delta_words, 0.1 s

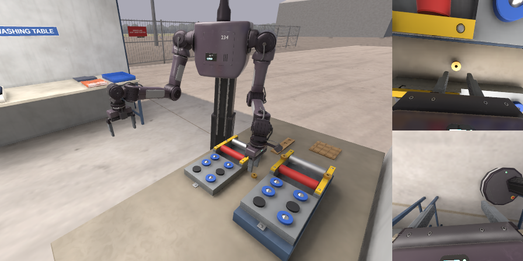R -385 453 840, 0 100 0, 70 0 72, 110. L 265 556 661, 0 100 1, -72 0 -69, 42. Base. Camera 619, 0 48 88, 100 0 0

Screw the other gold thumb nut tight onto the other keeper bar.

R right 0 L right 10 down 17 near 5 tipaway 0 B500500500
